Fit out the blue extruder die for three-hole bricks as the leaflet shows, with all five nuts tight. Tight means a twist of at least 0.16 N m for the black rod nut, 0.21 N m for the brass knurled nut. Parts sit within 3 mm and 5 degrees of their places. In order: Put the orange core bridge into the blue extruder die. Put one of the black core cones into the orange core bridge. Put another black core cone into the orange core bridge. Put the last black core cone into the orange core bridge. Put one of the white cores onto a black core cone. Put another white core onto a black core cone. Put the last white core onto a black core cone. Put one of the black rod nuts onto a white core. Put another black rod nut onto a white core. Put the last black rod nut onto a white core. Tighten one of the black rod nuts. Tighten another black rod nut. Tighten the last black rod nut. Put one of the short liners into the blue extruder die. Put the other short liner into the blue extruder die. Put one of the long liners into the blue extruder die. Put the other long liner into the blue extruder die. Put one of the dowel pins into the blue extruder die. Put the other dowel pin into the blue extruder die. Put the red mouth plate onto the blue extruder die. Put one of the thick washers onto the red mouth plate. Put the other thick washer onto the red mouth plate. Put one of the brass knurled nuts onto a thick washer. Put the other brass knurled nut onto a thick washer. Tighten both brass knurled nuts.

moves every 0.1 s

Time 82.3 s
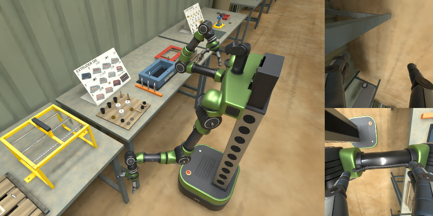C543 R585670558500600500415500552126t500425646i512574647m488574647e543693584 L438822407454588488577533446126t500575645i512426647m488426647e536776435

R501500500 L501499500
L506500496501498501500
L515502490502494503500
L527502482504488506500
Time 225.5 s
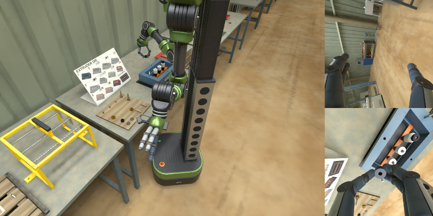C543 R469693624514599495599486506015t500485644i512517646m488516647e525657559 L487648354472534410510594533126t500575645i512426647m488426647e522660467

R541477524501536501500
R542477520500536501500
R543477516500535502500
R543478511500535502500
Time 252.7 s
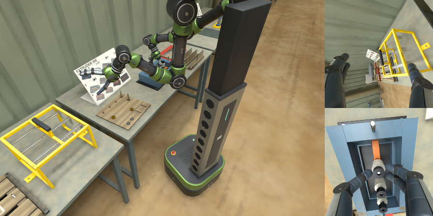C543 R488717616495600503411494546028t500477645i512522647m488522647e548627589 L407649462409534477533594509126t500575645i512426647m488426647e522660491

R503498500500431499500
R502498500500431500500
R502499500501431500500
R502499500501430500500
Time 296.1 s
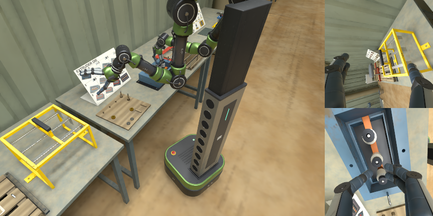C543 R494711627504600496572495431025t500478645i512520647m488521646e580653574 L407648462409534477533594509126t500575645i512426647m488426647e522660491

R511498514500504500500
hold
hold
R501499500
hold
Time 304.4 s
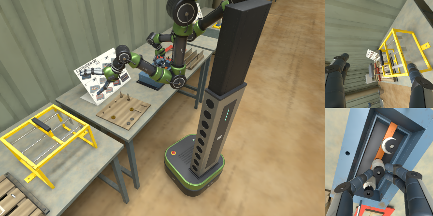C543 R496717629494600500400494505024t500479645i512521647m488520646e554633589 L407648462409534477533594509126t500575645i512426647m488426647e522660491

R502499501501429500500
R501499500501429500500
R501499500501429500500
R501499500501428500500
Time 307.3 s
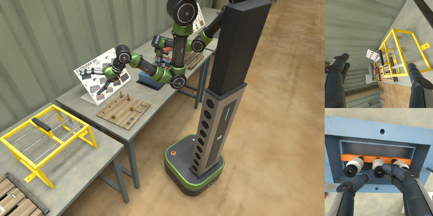C543 R496717630496600495453494412015t500483645i512515646m488516646e567645579 L407648462409534477533594509126t500575645i512426647m488426647e522660491

R502498498500571499500
R501498498499571499500
R501498498499571499500
R501498498499571499500
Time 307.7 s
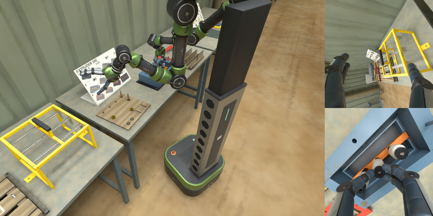C543 R496717630494600499403494475015t500483645i512515646m488516646e556636587 L407648462409534477533594509126t500575645i512426647m488426647e522660491

R502498497499571500500
R501498497499571500500
R501499497498572500500
R501498498498572500500
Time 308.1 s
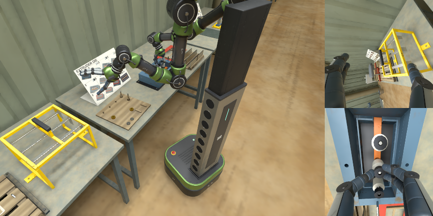C543 R496717629495600504416493554015t500483644i512515646m488516646e553630594 L407648462409534477533594509126t500575645i512426647m488426647e522660491

R501499498498571501500
R501499499499571501500
R500499499499571501500
R501499499499571500500
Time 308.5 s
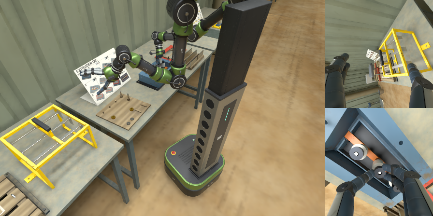C543 R496717629499600507483493598015t500484644i512515646m488516646e561636594 L407648462409534477533594509126t500575645i512426647m488426647e522660491

R501499499499571501500
R501499500499570501500
R501499500499570501500
R501499500499571501500
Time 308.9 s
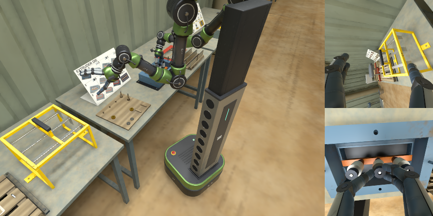C543 R496717629504600505560494580015t500484644i512515646m488516646e572645588 L407648462409534477533594509126t500575645i512426647m488426647e522660491

R501499501500571501500
R501499501500571501500
R501499501501569501500
R501499501501562502500
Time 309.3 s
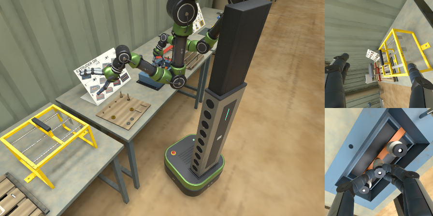C543 R495717629506600500599494510015t500483644i512515646m488516646e579651581 L407649462409534477533594509126t500575645i512426647m488426647e522660491

R501499500501552502500
R501498500501534501500
hold
hold
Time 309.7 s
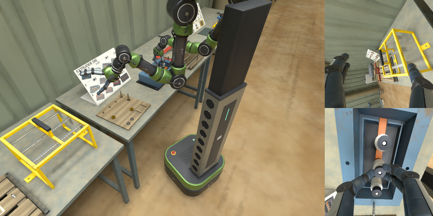C543 R495717630505600498593495464015t500484644i512516646m488516646e581653577 L407648462409534477533594509126t500575645i512426647m488426647e522660491

Rt500511497m500492497
hold
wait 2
R501499500500499501500t500508497i500494498m500494498
R502499500500496500500t500503499i500498499m500498499
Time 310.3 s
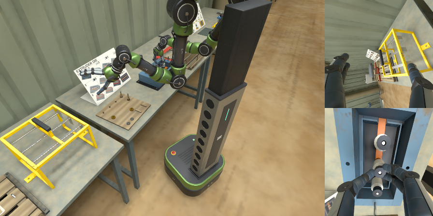C543 R495717630505600498593495463015t500484645i512516646m488516646e582653577 L407648462409534477533594509126t500575645i512426647m488426647e522660491

R502499499500484500500t500499500i500501500m500501500
R502499499500471500500t500498500i500502500m500502500
R502499499500454500500t500497500i500503500m500503500
R502500499500441500500
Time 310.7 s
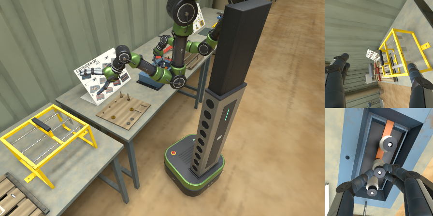C543 R496717629506600500599494491021t500480645i512518646m488518646e581652579 L407648462409534477533594509126t500575645i512426647m488426647e522660491

R501500499500433500500
R501499499499430501500
R501498499499429501500
R501498499499428501500t500499500
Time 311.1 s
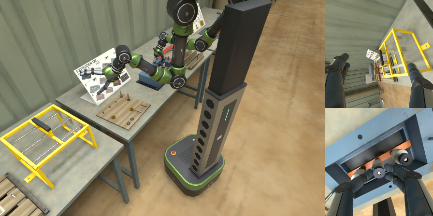C543 R496717629504600504577494564023t500479645i512520646m488520646e575648586 L407648462409534477533594509126t500575645i512426647m488426647e522660491

R501498499499428500500
R502498499499428500500
R502498498499429499500
R503499498499429499500i500501500m500501500
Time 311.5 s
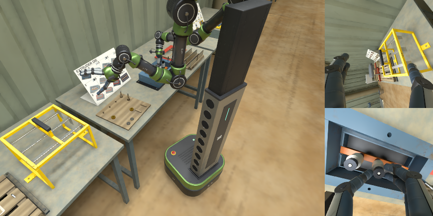C543 R496717629499600506504494600024t500478645i512520646m488520646e564639593 L407648462409534477533594509126t500575645i512426647m488426647e522660491

R503498499500429499500
R503498500500429499500
R503498500500429499500
R503498500500429499500
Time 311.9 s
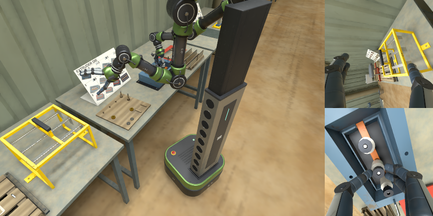C543 R496717629495600505437493577025t500478645i512521646m488521646e554630595 L407648462409534477533594509126t500575645i512426647m488426647e522660491

R502498500500428499500
R502499500501428499500
R502499500501428499500
R502499500501429499500
